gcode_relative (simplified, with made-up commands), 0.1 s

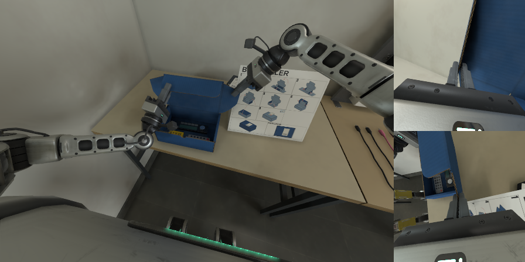R 554 -40 997, 0 56 -83, 100 -1 -1, 2. L 507 203 1013, 90 -19 40, 40 -1 -92, 8. Base. Head 12 52. Camera 114 15 1293, 61 13 -78, 20 -98 0

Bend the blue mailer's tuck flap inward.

T1 G91 G1 X0.0 Y0.0 Z0.0 A0.0 B0.0 C0.0 S0.0
T2 G91 G1 X-5.7 Y4.8 Z2.9 A0.0 B4.0 C0.0 S17.3
